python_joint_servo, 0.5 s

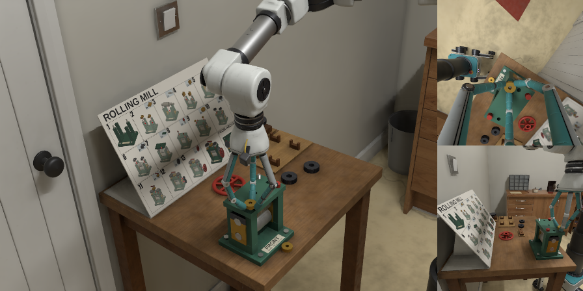R joints 87 10 -105 82 -92 74 -86, 479 99 163, 1 1 -100, 93 -36 0, 20, tips 0 -17 199, 15 7 200, -15 6 199. Torso joints 534. Base. Camera 198 1083 972, 28 -79 -54, -95 -30 -6
arm.servo_j([1.510, 0.176, -1.828, 1.432, -1.603, 1.284, -1.508])
arm.gripper.move(0.020)
arm.move_thumb(0.000, -0.017, 0.199)
arm.move_index(0.015, 0.007, 0.200)
arm.move_middle(-0.015, 0.006, 0.199)
torso.move(0.534)
base.move(0.000, 0.000, 0.000)

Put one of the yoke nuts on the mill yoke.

arm.servo_j([1.509, 0.166, -1.827, 1.424, -1.610, 1.299, -0.146])
arm.gripper.move(0.006)
arm.move_thumb(0.000, -0.003, 0.195)
arm.move_index(-0.004, -0.003, 0.192)
arm.move_middle(0.000, -0.001, 0.194)
torso.move(0.533)
